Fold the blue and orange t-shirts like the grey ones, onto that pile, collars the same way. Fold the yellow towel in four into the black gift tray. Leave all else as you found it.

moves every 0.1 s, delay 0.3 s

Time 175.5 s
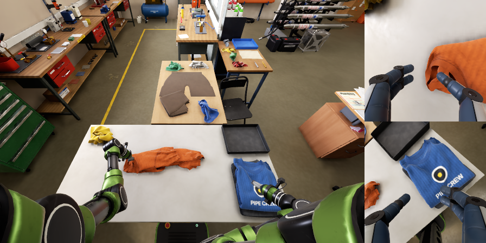C552 R602695293516591537580511440060t500461645i512538646m488538646e527653233 L396739352466594509594534500045t500532645i512469647m488469646e432652272 E500552

L504492496502507499500
L508485491504513498500
L513482488506518497500
L515482486506520497500
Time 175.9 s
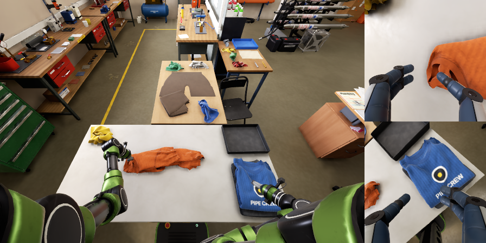C552 R602695293516591537580511440060t500461645i512538646m488538646e527653233 L395737351466594509594534499045t500532645i512469647m488469646e432653271 E500552

L517484487506521497500
L518487487506521497500
L519489488506521497500
L520491487507520497500
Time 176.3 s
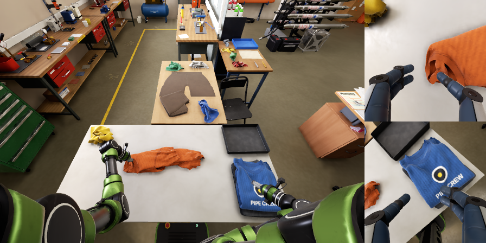C552 R602695293516591537580511440060t500461645i512538646m488538646e527653233 L399732349471594520594532485045t500532645i512469647m488469646e435655264 E500552

R500500499 L521493487507520497500
L522495486506520498500
L522497487506520500500
L523499487506520502500
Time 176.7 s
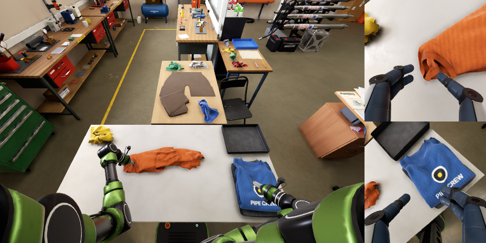C552 R602695293516591537580511440060t500461645i512538646m488538646e527653233 L405728345480593532589531465045t500532645i512469647m488469646e438657257 E500552

L524501488506520505500
L524502488506519507500
L526504488506519509500
L526506488507518509500
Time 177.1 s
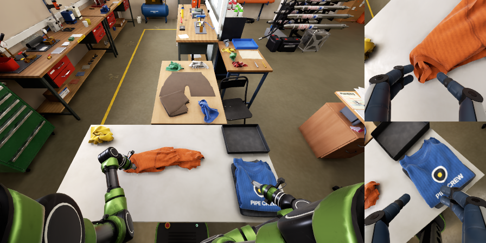C552 R602695293516591537580511440060t500461645i512538646m488538646e527653233 L413727342490590542579533448045t500532645i512469647m488469646e441658250 E500552

L528508488507518510500
L529510488507518509500
L530511488507519510500
L531513487507519510500
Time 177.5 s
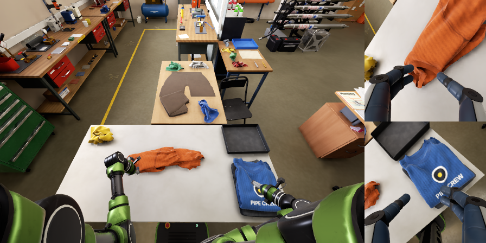C552 R602695293516591537580511440060t500461645i512538646m488538646e527653233 L421729338492586550562544435045t500532645i512469647m488469646e445658242 E500552

L533515487507518510500
L534516488507518509500
L535518488507518509500
L533518488506518509500
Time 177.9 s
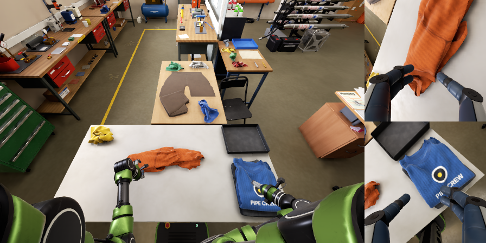C552 R602695293516591537580511440060t500461645i512538646m488538646e526653233 L431732335494581559542555428045t500532645i512469647m488469646e447657233 E500552

L524513491504513506500
hold
hold
L501500499501501500500
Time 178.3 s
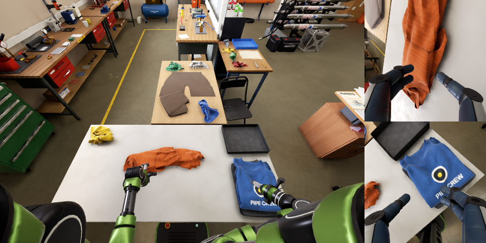C552 R602695293516591537580511440060t500461645i512538646m488538646e526653234 L442738331498576565520564426045t500532645i512469647m488469646e446656227 E500552

hold
hold
hold
L501506501502500500500t500495500i500505500m500505500
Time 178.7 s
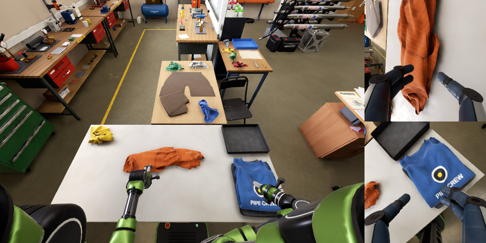C552 R602695293516591537580511440060t500461645i512538646m488538646e526653233 L445740330500574567514566426045t500532645i512469647m488469646e445656225 E500552

L502512503505500500500
L503516505507500500500t500495500i500505500
L503515506508500500500
L503513509508500500500t500488497i500509498m500509498
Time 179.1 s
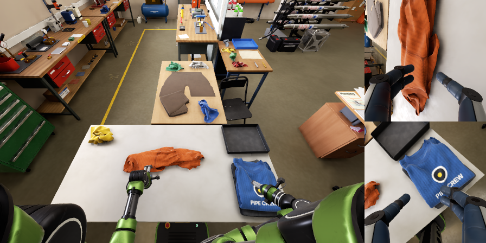C552 R602695293516591537580511440060t500461645i512538646m488538646e526653234 L446741330501573568514567427041t500529645i512471647m488471646e445656225 E500552

L502511511508500500500t500497499i500503499m500502499
L502509513t500490497i500508498m500508498
L502506515t500505502i500497501m500498501
L502504517t500505502
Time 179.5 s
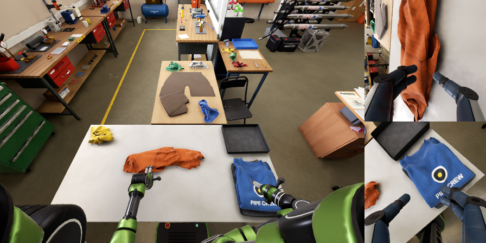C552 R602695293516591537580511440060t500461645i512538646m488538646e527653234 L447746334500566575514574434024t500520644i512479646m488479645e445657227 E500552

L501502518
L501501517
L500500516
L500500511
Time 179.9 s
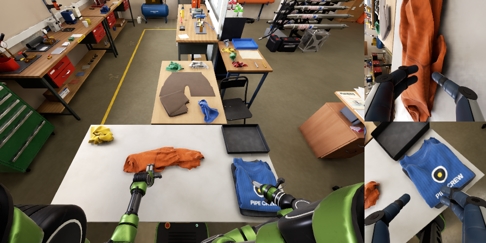C552 R602695293516591537580511440060t500461645i512538646m488538646e526653234 L447748338500564576514576436029t500523645i512477646m488478646e445657231 E500552

hold
hold
hold
hold
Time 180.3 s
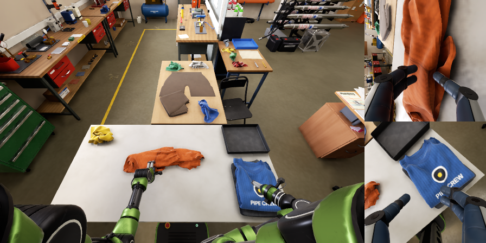C552 R602695293516591537580511440060t500461645i512538646m488538646e526653233 L447748343501564576514576436031t500524646i512476647m488477646e445658236 E500552

hold
L500500500t500495500i500505500m500504500
L500501500
Lt500495500i500505500m500504500
L500501500t500495500i500505500m500504500
Lt500495500i500505500m500504500
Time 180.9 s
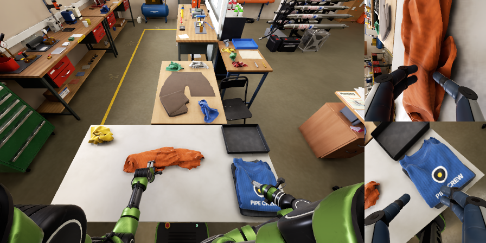C552 R602695293516591537580511440060t500461645i512538646m488538646e526653233 L447748344500565576514576436027t500522646i512478647m488478646e445658236 E500552

L500501501t500495500i500505500m500504500
Lt500495500i500505500m500504500
L500501501t500495500i500505500m500504500
L500501500t500495500i500505500m500504500
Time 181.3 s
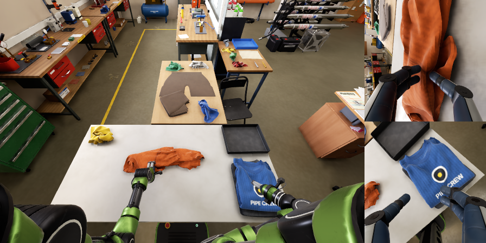C552 R602695293516591537580511440060t500461645i512538646m488538646e526653233 L447749344501565576514576436016t500516646i512484647m488483646e445658237 E500552

L500501500t500495500i500505500m500504500
Lt500495500i500505500m500504500
Lt500494500i500505500m500504500
Lt500494500i500506500m500504500
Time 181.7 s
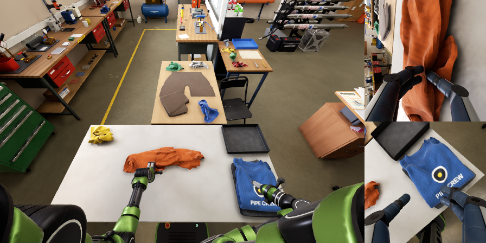C552 R602695293516591537580511440060t500461645i512538646m488538646e526653233 L447749344500565576514576436005t500510646i512490647m488488646e445658238 E500552

Lt500494499i500506499m500505500
Lt500497499i500507499m500505500
Li500504498m500506499
Lm500507499
Lm500507499
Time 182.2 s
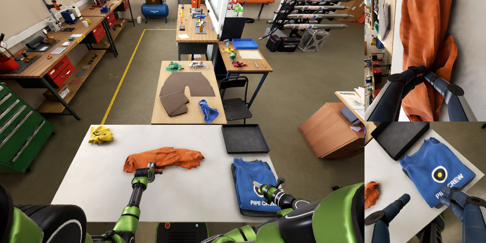C552 R602695293516591537580511440060t500461645i512538646m488538646e526653233 L447749344501565576514576436000t500506647i512493648m488491647e445658238 E500552

Lt500490495i500509496m500506497
Lt500478488i500518492m500515492
Lt500469480i500526486m500523486
Lt500467477i500527484m500525485
Lt500468478
hold
L499497500500499499500
L495484502498496497500
L490469505495493494500
L487458510493491491500
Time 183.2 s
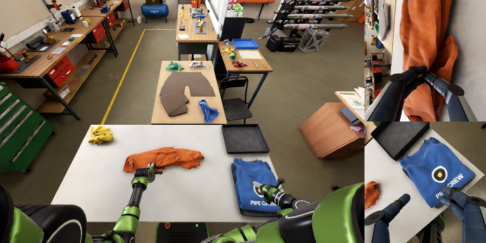C552 R602695293516591537580511440060t500461645i512538646m488538646e526653233 L447749344500565576514576436000t500505646i512495647m488495647e445658238 E500552

L484454514492490489500
L483454518491489489500
L481456521491489489500
L481460523491487488500t500469479
